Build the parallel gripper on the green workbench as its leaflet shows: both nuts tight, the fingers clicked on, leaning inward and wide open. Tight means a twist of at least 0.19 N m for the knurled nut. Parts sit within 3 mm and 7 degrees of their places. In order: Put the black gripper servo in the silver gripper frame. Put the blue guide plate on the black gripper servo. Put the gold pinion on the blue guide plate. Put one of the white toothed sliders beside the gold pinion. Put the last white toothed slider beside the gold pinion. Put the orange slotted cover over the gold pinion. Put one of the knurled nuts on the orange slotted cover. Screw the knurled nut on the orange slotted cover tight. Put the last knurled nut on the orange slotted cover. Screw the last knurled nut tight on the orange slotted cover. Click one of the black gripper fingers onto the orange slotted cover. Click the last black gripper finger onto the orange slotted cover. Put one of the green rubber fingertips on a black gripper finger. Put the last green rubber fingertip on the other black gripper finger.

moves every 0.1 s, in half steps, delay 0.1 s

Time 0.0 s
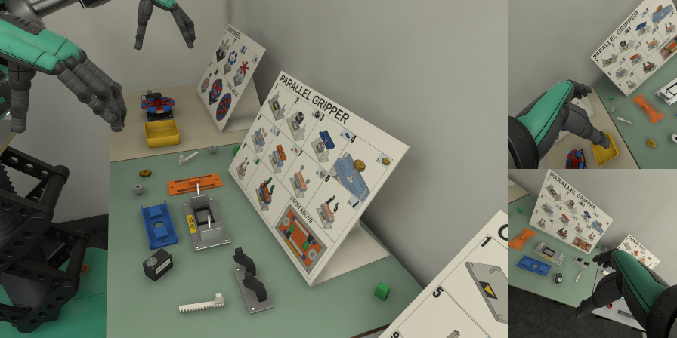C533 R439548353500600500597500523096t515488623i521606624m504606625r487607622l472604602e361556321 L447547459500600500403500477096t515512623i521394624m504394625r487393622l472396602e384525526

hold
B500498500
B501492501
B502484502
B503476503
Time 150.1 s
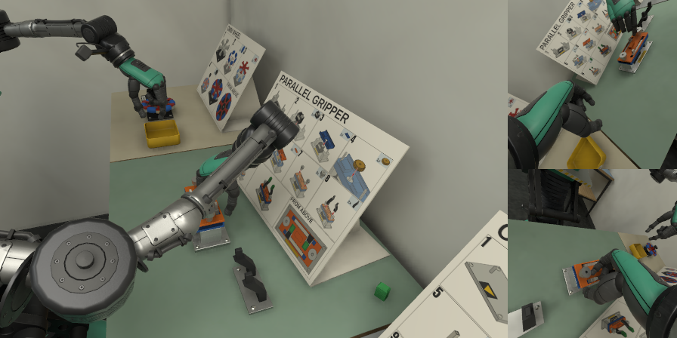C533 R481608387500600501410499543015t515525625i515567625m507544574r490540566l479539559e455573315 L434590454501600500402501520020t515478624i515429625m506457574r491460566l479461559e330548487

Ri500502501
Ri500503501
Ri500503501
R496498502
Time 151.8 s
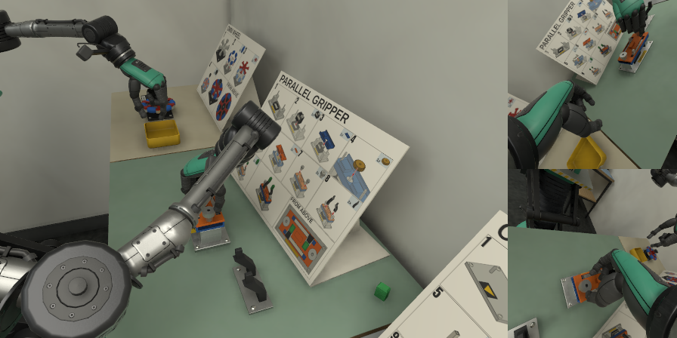C533 R474608386500600502410499543021t508519624i515568626m507544574r490540566l479539559e454577309 L435590454501600500402501520020t515478624i515429625m506457574r491460566l479461559e330548487

R480500487t510511499e498502479
R500498482t505512499
R523498475t500506499
R537498475t496500500
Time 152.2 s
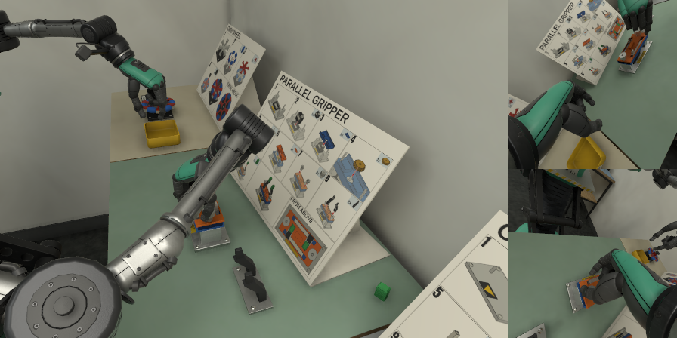C533 R471608382500600502410499543014t521527624i515568626m507544574r490540566l479539559e454577305 L434590454501600500402501520020t515478624i515429625m506457574r491460566l479461559e330548487

R538500482t494497500
R522500500
R507500519
R502498526t499499500
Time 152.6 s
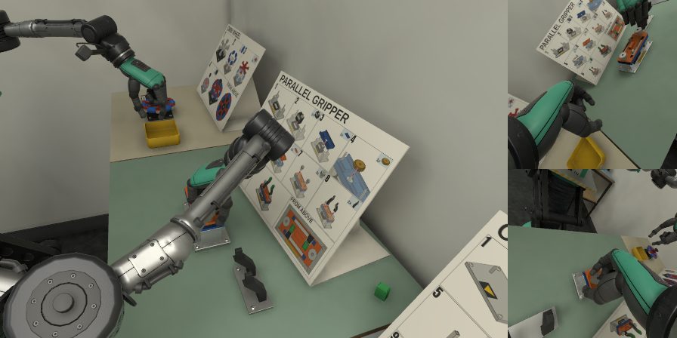C533 R478608379499600502410498543014t516527624i515568626m507544574r490540566l479539559e454576306 L434590454501600500402501520020t515478624i515429625m506457574r491460566l479461559e330548487

R504498527
R511500523i498498499
R517500516i499495499
R519500511i499493499
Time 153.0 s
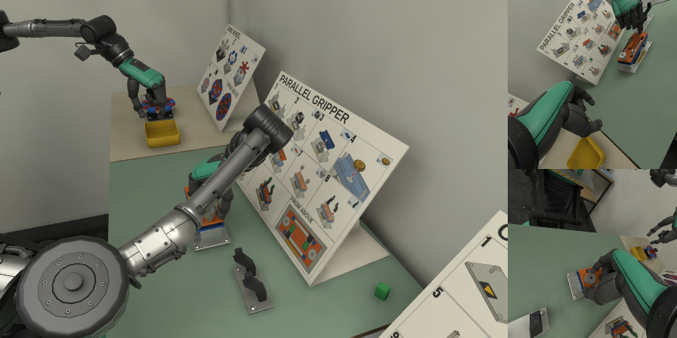C533 R478608384499600502409498542018t515526624i515573626m507544574r490540566l479539559e455575311 L434590454501600500402501520020t515478624i515429625m506457574r491460566l479461559e330548487

R516500510i500492499
R497500517i501491498
R478500524
R465500524
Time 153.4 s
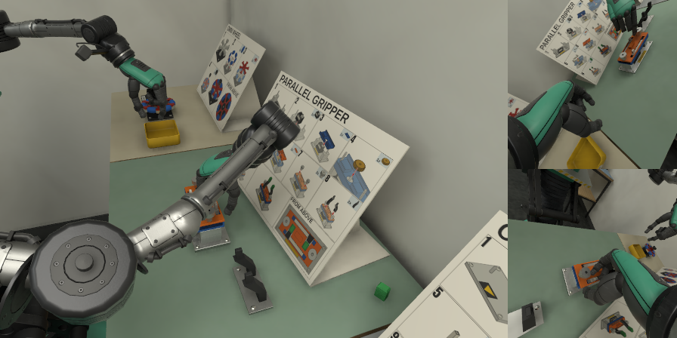C533 R481608386499600502410498543016t515526624i514569626m507544574r490540566l479539559e455574315 L434590454501600500402501520020t515478624i515429625m506457574r491460566l479461559e330548487

R461498517i500502501
R475498499i500503501
R491500482i500503501
R497500475
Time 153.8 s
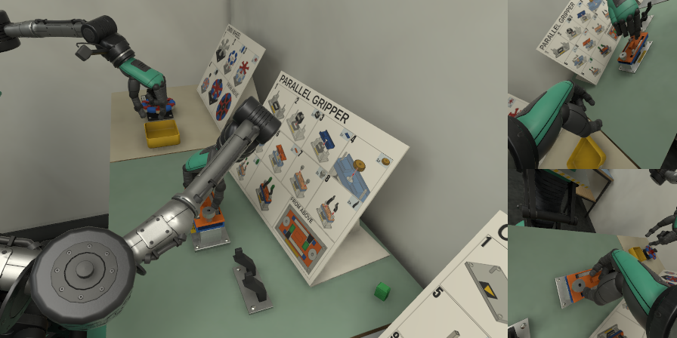C533 R474608390500600502410499543016t513525624i515567625m507544574r490540566l479539559e455576314 L434590454501600500402501520020t515478624i515429625m506457574r491460566l479461559e330548487

R497500475t506501501
R491500478t509501501
R486502480t512504501e497502475
R480502483t513507500
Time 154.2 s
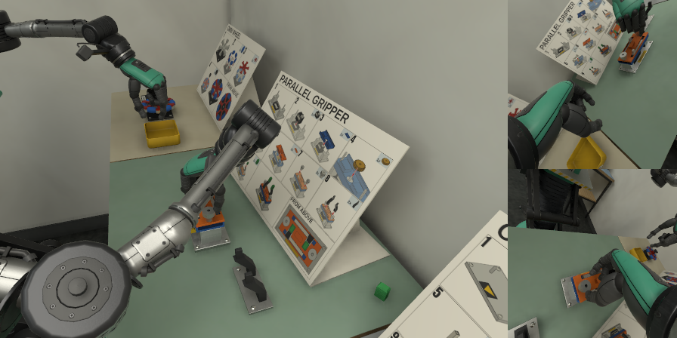C533 R474608386500600502410499543021t507520624i515568625m507544574r490540566l479539559e454577309 L434590454501600500402501520020t515478624i515429625m506457574r491460566l479461559e330548487

R481502485t512511499
R498500483t506512498
R522500476t500506499
R537500475t495499500
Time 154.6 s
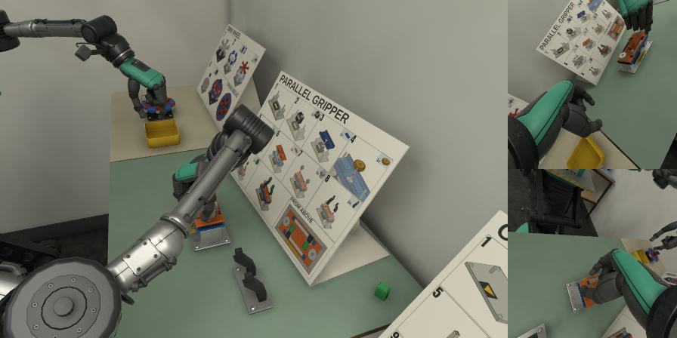C533 R471608382500600502410499543014t521527624i515568625m507544574r490540566l479539559e454577305 L434590454501600500402501520020t515478624i515429625m506457574r491460566l479461559e330548487

R538500482t494497500
R523498502
R510498520t498498500
R502498523
